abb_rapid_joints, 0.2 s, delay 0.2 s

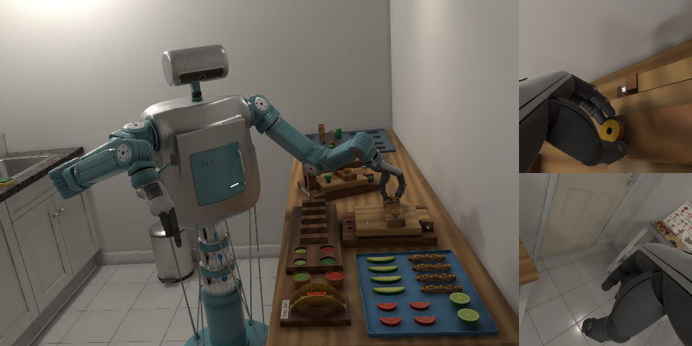R joints 79 63 -58 95 -115 76 -134, 563 -375 275, 3 16 -99, 97 -25 -1, 29, tips 15 17 124, 15 77 125, 6 43 74. L joints 39 28 -11 89 -5 -109 71, 521 444 110, 1 -1 -100, -24 -97 1, 34, tips 15 -22 125, 24 -72 125, 6 -71 126. Torso joints 368. Base. Camera 1511 -749 734, -79 53 -31, 58 81 -11
T_ROB_R: MoveAbsJ [79.5,63.1,-58.1,95.1,-114.6,76.1,-133.9], vmax, fine, tool0;
T_ROB_R: g_MoveTo 28.5;
T_ROB_R: Set_thumb [14.5,16.9,124.2];
T_ROB_R: Set_index [14.8,77.5,125.4];
T_ROB_R: Set_middle [6.2,43.2,73.7];
T_ROB_L: MoveAbsJ [38.6,28.1,-10.7,88.8,-5.4,-109.0,70.9], vmax, fine, tool0;
T_ROB_L: g_MoveTo 34.4;
T_ROB_L: Set_thumb [14.9,-22.0,124.6];
T_ROB_L: Set_index [23.6,-71.6,125.1];
T_ROB_L: Set_middle [6.5,-71.1,125.5];
Set_torso [367.5];
Set_base [0.0,0.0,0.0];

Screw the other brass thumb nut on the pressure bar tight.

T_ROB_R: MoveAbsJ [79.5,63.1,-58.1,95.2,-114.6,76.1,-133.8], vmax, fine, tool0;
T_ROB_R: g_MoveTo 28.2;
T_ROB_R: Set_thumb [14.6,17.3,124.2];
T_ROB_R: Set_middle [6.2,43.3,73.9];
T_ROB_L: MoveAbsJ [38.7,28.2,-10.9,88.7,-5.2,-109.1,70.6], vmax, fine, tool0;
T_ROB_L: g_MoveTo 24.1;
T_ROB_L: Set_thumb [14.9,-28.0,124.6];
T_ROB_L: Set_index [23.6,-67.6,125.1];
T_ROB_L: Set_middle [6.5,-66.1,125.5];
Set_base [-0.1,0.1,0.0];
